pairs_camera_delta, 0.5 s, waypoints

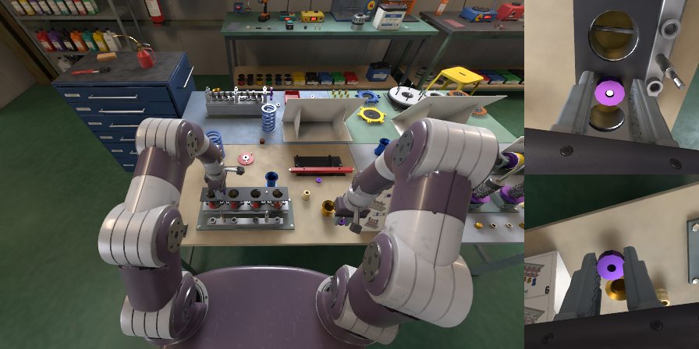R 282 165 715, 0 62 79, -100 -6 4, 26. L -166 73 826, -1 62 79, -9 78 -61, 37. Base. Head 0 52. Camera 1604, 0 -61 -79

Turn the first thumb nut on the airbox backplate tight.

R: position x=+0 y=+0 z=+0 grip=-10 | L: position x=+0 y=+0 z=+1 rotation rx=+0.2 ry=-27.7 rz=-35.6 grip=-32 | base forward=+0 left=+0 turn_left=+0.0 | head pan=+0.1 tilt=+0.0
